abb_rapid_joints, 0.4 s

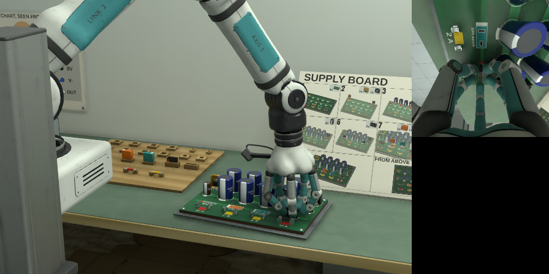R joints 46 40 105 -4 31 16, 430 -396 36, 2 -8 -100, 52 -85 8, 27, tips 0 -22 146, 22 -7 145, 12 15 146, -14 19 145, -17 -7 146. Torso joints 702. Base. Camera -863 -683 607, 89 34 -30, 35 -94 -1
MoveAbsJ [45.9,39.9,104.7,-4.4,31.3,16.1], vmax, fine, tool0;
g_MoveTo 26.8;
Set_thumb [0.0,-21.6,145.5];
Set_index [21.9,-7.1,144.9];
Set_middle [11.8,15.0,145.7];
Set_ring [-14.2,18.8,145.3];
Set_little [-17.4,-6.7,145.8];
Set_torso [701.9];
Set_base [0.0,0.0,0.0];

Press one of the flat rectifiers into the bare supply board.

MoveAbsJ [45.9,34.8,105.3,-4.0,35.7,15.7], vmax, fine, tool0;
g_MoveTo 28.0;
Set_thumb [0.0,-21.5,146.5];
Set_index [23.6,-7.8,146.3];
Set_middle [13.0,16.9,146.0];
Set_ring [-13.0,18.2,146.6];
Set_little [-21.3,-7.4,145.9];
Set_base [0.0,-0.1,0.0];
